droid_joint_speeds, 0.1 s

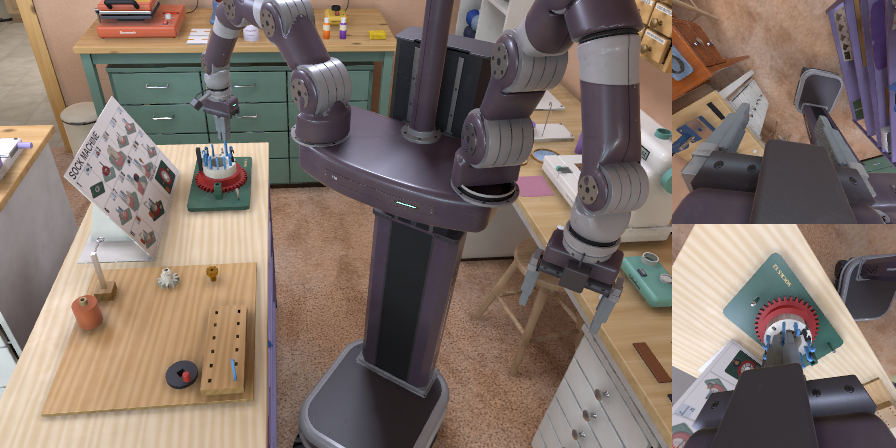R joints 109 47 33 63 0 37 65, -93 -631 973, 0 0 -100, -12 99 0, 4. L joints 43 13 4 130 0 33 -43, 271 388 1154, 0 0 -100, 0 -100 0, 94. Torso joints 868. Base. Camera 924 372 1738, -68 -40 -62, -53 85 3

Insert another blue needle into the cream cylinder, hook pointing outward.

[-0.02, 0.03, 0.02, 0.00, 0.00, -0.05, 0.02, 1.00, 0.01, 0.01, 0.00, -0.01, 0.00, 0.00, -0.01, 0.00, 0.000, 0.000, 0.000, 0.00]
